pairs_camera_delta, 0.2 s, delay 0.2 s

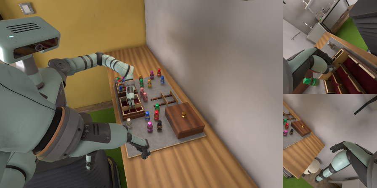R -45 119 278, 7 77 64, 96 -22 16, 81, tips 13 -10 103, 18 89 104, 3 90 105. L -58 67 880, 10 80 59, -21 -56 80, 0, tips 13 -33 104, 18 -47 105, 3 -46 105. Base. Camera 685, -7 -77 -64

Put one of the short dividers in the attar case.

R: position x=+0 y=+0 z=+0 | L: position x=+2 y=+6 z=+5 rotation rx=+0.3 ry=-0.2 rz=-0.6 grip=-1 thumb thumb_x=+1 thumb_y=-10 thumb_z=-3 index index_x=-1 index_y=+7 index_z=-3 middle middle_x=+1 middle_y=+4 middle_z=-2 | base forward=+0 left=+0 turn_left=+0.0
